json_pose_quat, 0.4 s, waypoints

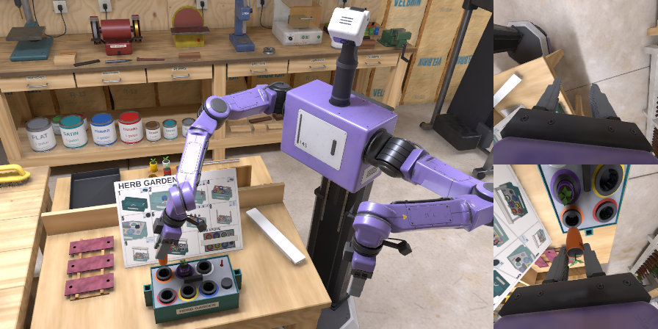R 689 -119 188, 32 -18 -93, 47 88 0, 30. L 431 386 313, 0 0 -100, 85 53 0, 54. Base. Camera 1116 675 1152, -57 -58 -59, -74 68 4
{"right": {"position": [0.689, -0.119, 0.188], "rotation": [0.182, 0.239, 0.953, -0.047], "gripper": 0.030}, "left": {"position": [0.431, 0.386, 0.313], "rotation": [0.001, -0.485, -0.874, 0.000], "gripper": 0.054}, "base": [0.000, 0.000, 0.000]}

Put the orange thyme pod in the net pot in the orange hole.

{"right": {"position": [0.688, -0.122, 0.153], "rotation": [0.187, 0.243, 0.951, -0.046], "gripper": 0.027}}
